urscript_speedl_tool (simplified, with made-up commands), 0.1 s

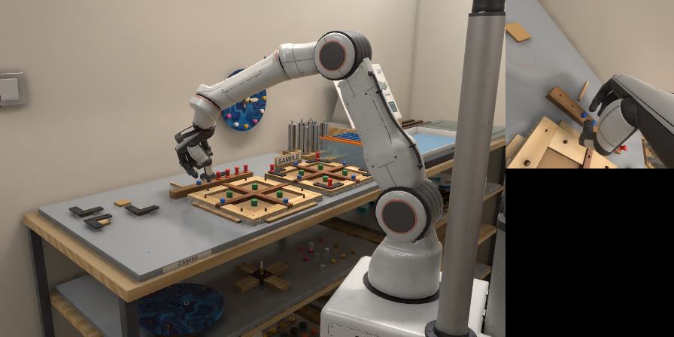R -164 414 1405, 24 95 19, -67 2 74, 10, tips 24 44 154, 25 89 156, 9 61 105, -14 57 94, -30 55 85. Base. Camera 1312, 0 26 96, 100 1 0

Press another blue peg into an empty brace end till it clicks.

speedl(in_tool([-0.002, -0.001, 0.011, 0.00, 0.00, 0.00]), a=5)
rq_move(236)
set_thumb([0.000, 0.000, 0.000])
set_index([0.000, 0.000, 0.000])
set_middle([0.000, 0.000, 0.000])
set_ring([0.000, 0.000, 0.000])
set_little([0.000, 0.000, 0.000])
set_base([0.000, 0.000, 0.00])
